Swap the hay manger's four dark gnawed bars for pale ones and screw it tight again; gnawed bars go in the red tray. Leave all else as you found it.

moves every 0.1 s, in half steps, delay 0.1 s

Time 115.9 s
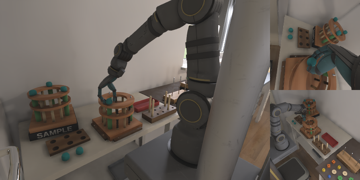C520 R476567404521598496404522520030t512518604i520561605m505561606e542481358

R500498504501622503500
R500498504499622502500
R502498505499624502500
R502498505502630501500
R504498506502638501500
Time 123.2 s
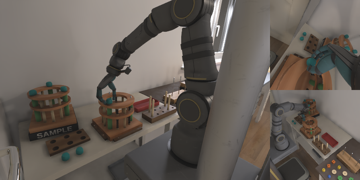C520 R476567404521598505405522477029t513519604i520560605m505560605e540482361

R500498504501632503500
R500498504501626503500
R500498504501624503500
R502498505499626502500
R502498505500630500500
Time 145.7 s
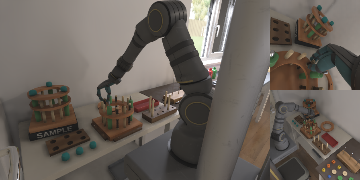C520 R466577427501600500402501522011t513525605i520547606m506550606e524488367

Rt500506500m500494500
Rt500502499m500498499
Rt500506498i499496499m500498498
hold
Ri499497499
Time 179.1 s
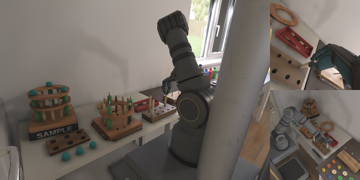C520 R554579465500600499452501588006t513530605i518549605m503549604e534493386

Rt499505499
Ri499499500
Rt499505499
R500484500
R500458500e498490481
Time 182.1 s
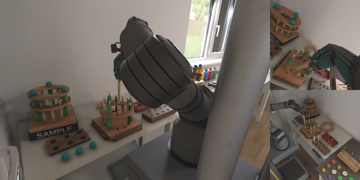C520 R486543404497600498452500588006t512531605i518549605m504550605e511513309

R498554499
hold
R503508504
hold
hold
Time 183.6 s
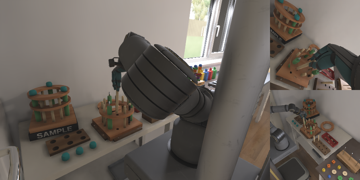C520 R485553403496600498452500588006t512531605i518549605m504550605e511515306

R499506502
R499504502
hold
hold
R501502503
R501504503
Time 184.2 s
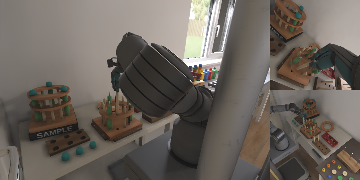C520 R485554403499600496452503588006t512531605i518549605m504550605e511515307

R501506503
R501508503
R501510503
R501510503
R501510503
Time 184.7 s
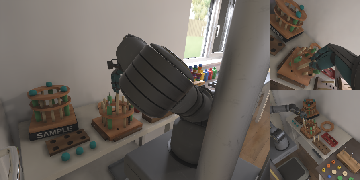C520 R485555403499600496452503588006t512531605i518549605m504550605e511515307

R501510503
R502512501
hold
hold
R499500502
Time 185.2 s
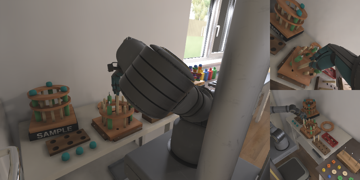C520 R485557403499600496452503588006t512531605i518549605m504550605e511516307

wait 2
R501520503
R501542503
R501564503
R501572503
R501564503e493508501
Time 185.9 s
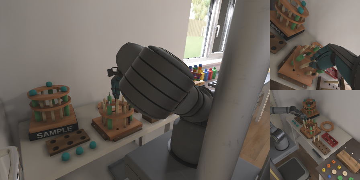C520 R485563403499600496452503588006t512531605i518549605m504550605e511516306

R501550503
R501530503
R501514503
hold
hold
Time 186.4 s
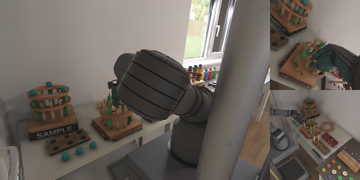C520 R485573403499600496452503588006t512531605i518549605m504550605e510517307

hold
R500500500
R501502498
hold
hold
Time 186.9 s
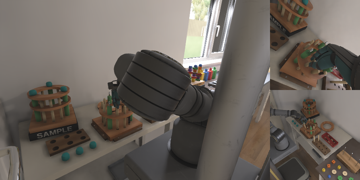C520 R485573403499600496452503588006t512531605i518549605m504550605e510517306

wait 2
R501502503
R501504503
R501508503
R501510503
R500512500
R500512500
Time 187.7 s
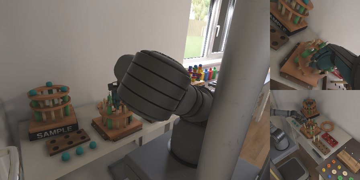C520 R485574403499600496452503588006t512531605i518549605m504550605e510517307

R502514501
R501512503
R501510503
hold
hold
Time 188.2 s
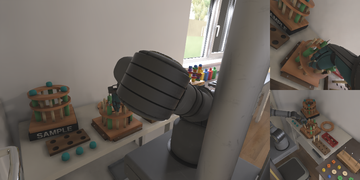C520 R485577403499600496452503588006t512531605i518549605m504550604e509517307

hold
Rt500502500i500499500m500499500
R501500503500498500500t500501500i500501500m500500501
Rt500499500m500501500
R501500503500496500500t500498500i500502500m500502500
R499498502t500497499i500503500m500502499
R501492503t500497500i499503500m500503500
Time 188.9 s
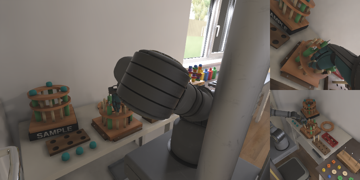C520 R485577403499600496451503587009t513529606i518550605m504551605e510517307

R503470504t500490499i500508500m500509500
R506446507500492500500t500489500i501509500m501511501
R516426517500462500500i502507500m501508500
R533422529503428499500m501502500
R554442546504406500500t500499500m501499500
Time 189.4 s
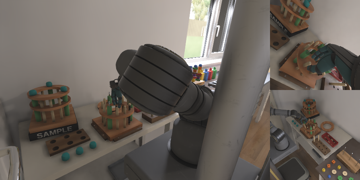C520 R486568404500600496441503581030t512519605i519560605m505562605e511509311

R568470557505400503500i501500500
R563500554505418503500i501500500
R548518543505444503500e530436609
R526518524504470502500
hold
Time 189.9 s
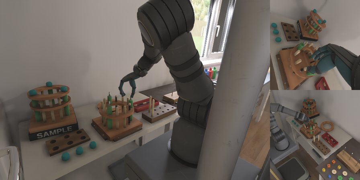C520 R497564413500600499407501537030t512518605i520560605m505561605e517491333

hold
hold
hold
R502524501t500507500i500494500m500495500
R502546501
R502558501i500494500m500495500
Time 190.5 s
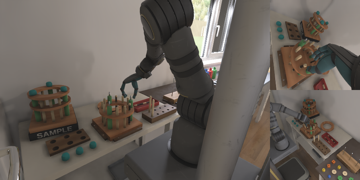C520 R499567414500600500405500532025t512521605i520558606m505558605e518489338

R502556501t500506500i500494500m500495500
R500542500t500506500i500494500m500495500
R500528500t500506500i500494500m500495500
Rt500506500i500494500m500495500
Rt500507500i500494500m500495500
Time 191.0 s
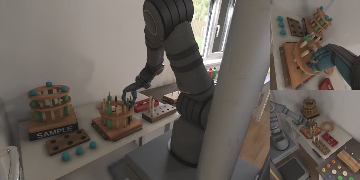C520 R499577414500600500405500532010t513529605i520550606m505552605e520488343

R501502503t500501499i500493499m500495500
Rt501506498i499497499m500499499
Rt501509496m500498498
Ri499500499
Rt501508498
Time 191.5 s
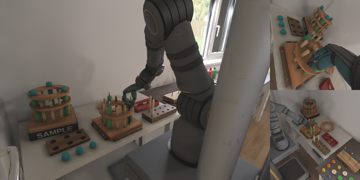C520 R499577414500600500405500532004t513531605i520547606m505550605e520487344

Ri499497499
hold
hold
R499472502
R499442502
R499400502
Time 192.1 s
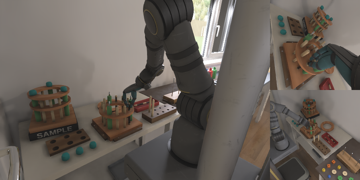C520 R499575414500600500405500532004t513531605i520547606m506550605e520488341

R500374500
R502354501498502499500
R504348506496506500500
R510358534489514504500
R521380568486520507500
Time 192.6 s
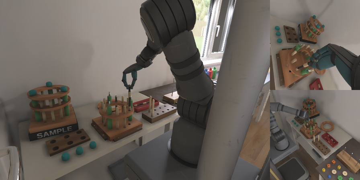C520 R499551414500600500406500533004t513532605i520547606m506550605e518491332

R535422608480526508500
R544462632480528508500
R544486630485526508500
R538492616489522508500
R533492602491518509500
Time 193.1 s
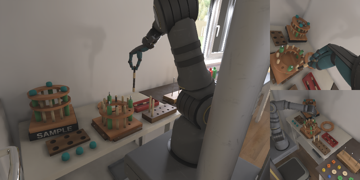C520 R505535434495599487413502548004t513532605i520547606m506550605e527484352

R533494611491520509500
R540500630488524512500
R547510644485526513500
R552522651484528515500
R545556623484528515500
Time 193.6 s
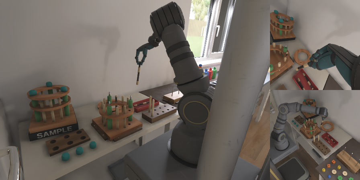C520 R513534462484597479422501563004t513532605i520547606m506550605e527495385

R535598585486530515500e511566583
R519632544488528516500e494548546
R510646520489528515500e483538525
R506632507492520512500e484530519
R502608501
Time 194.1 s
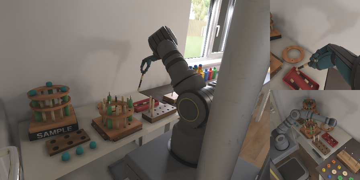C520 R519557476469591474436500577004t513532605i520547606m506550605e527506397

R500570500499504502500t500506498
R500536500
hold
hold
hold
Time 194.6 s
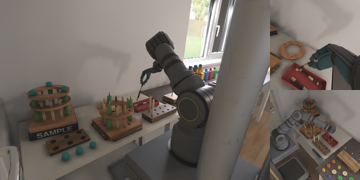C520 R519568476466591474439500579004t512531605i520547606m506550605e527508398

R500500500
hold
R501500498
R499500497
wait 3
R500530500
R500558500
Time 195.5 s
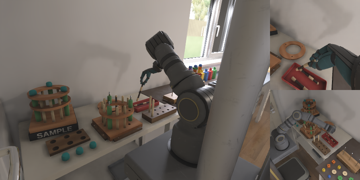C520 R518569476467591474439500579004t512531605i520547606m506550605e526508398

R500572500
R503562504
R515550511
R527540522
R537536529
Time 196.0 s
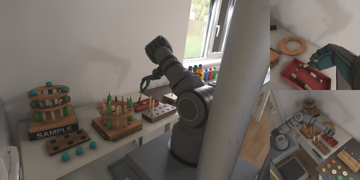C520 R520581477467591474439500579004t512532605i520547606m506550605e527514403

R539538530e525544532
R537542529t501504499e524546529
R534546525
R529550523i500498499
R526552519
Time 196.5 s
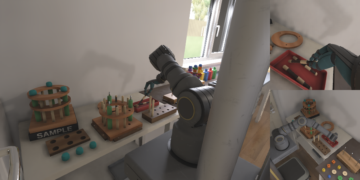C520 R528590483467591474439500579005t513531605i520546606m506551606e533524409

R521556517i500499499
R517554515
R509540509
hold
Rt500503499i500499500
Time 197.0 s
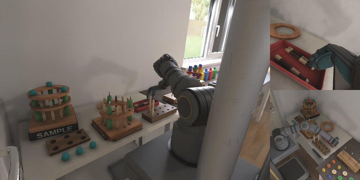C520 R531601486467591474439500579000t513534604i520545605m505548604e537531412

Rt499500500i500500501m500500501
Rt499502501i500497501m500497501
hold
Rt500502500m500495500
R500492500t500496499i500503499m500502500
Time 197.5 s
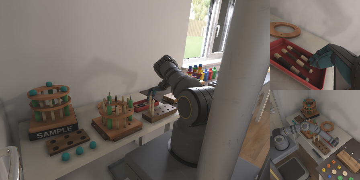C520 R531601486467591474439500579000t512535605i520544606m505546605e537531412

R500460500501498498500t500490500i501509500m500508500
R500422500502494496500t500485500i501513500m500514500
R498380499509484491500t500485500i500515500m500514500
R496356494513474486500
R494350471517468484500e477422460
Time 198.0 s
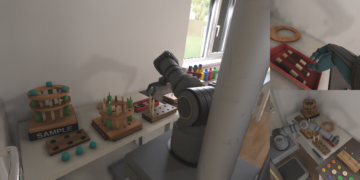C520 R531588486471592475435500576023t512521605i521556606m506558605e536522409

R495362440518464482500e462412444
R494402397519464483500e446398419
R494442364521462483500e444390394
R493476339523462484500e456390373
R492490330522462486500e479394359
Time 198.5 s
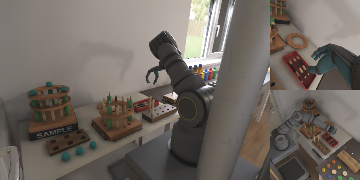C520 R531566472487598483419500559030t513518604i520560605m506561605e529505397

R493496328522462486500e510400350
R493500337519464487500e545410349
R496514365515470492500e562432374
R496526401509480495500
R498524444504488497500
